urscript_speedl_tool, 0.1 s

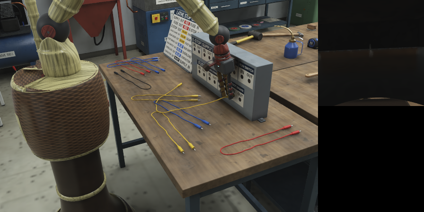R 267 635 1257, 18 98 8, 37 1 -93, 26. Base. Camera 716, -3 47 88, 100 7 0

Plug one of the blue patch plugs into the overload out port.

speedl(in_tool([-0.017, 0.002, -0.058, 0.00, 0.00, 0.00]), a=5)
rq_move(205)
set_base([0.000, 0.000, 0.00])
